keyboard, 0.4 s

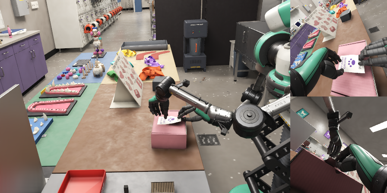R 138 576 1047, -93 34 11, -34 -94 3, 0, tips 15 41 124, 20 52 126, 4 52 124, -12 47 121, -27 49 110. L 57 550 1038, 10 99 7, 36 3 -93, 24, tips 15 -28 124, 21 -66 126, 4 -67 125, -13 -67 121, -27 -69 109. Base. Camera 1476, -2 40 92, 100 5 0

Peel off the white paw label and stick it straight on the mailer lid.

L> d7 f31 w24
